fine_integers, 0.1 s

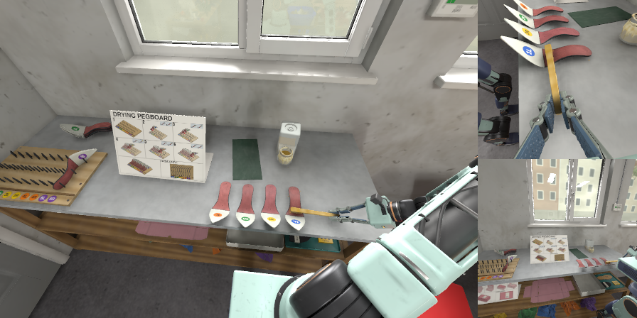R 374 -200 31, 18 71 -68, 98 -4 21, 13. Base. Head 6 49. Camera -3 143 757, 66 7 -75, 10 -99 0
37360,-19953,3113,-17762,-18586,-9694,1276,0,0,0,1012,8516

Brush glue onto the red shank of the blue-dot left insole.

39765,-20143,4167,-17780,-17960,-8622,881,-5,23,0,982,8502
